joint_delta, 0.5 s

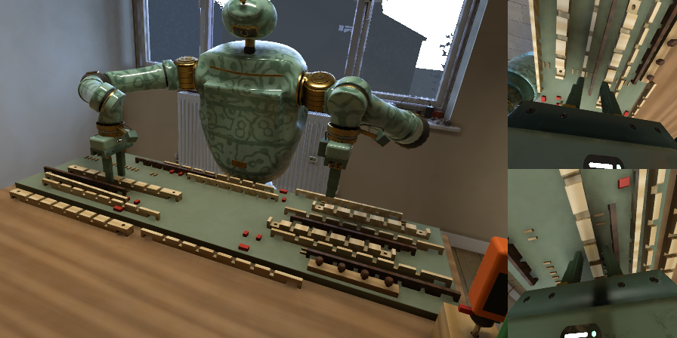R joints 94 46 -80 103 -135 114 -72, 533 -223 823, -1 0 -100, 100 2 -1, 36. L joints 79 67 -47 112 142 -143 7, 480 365 904, 0 0 -100, 100 0 0, 30. Torso joints 187. Base. Camera 1196 416 1231, -87 -30 -39, -36 93 8

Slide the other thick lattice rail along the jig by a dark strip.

R486501499501494484508500 B500500500
